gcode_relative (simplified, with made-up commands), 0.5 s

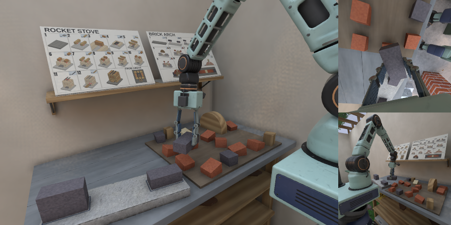R 440 131 933, -6 14 -99, -91 -42 0, 55. Base. Camera -68 524 1222, 81 -51 -27, -54 -84 -5

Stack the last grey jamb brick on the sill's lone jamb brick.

G91 G1 X-26.5 Y98.3 Z-3.2 A0.3 B-0.3 C-28.9 S46.3
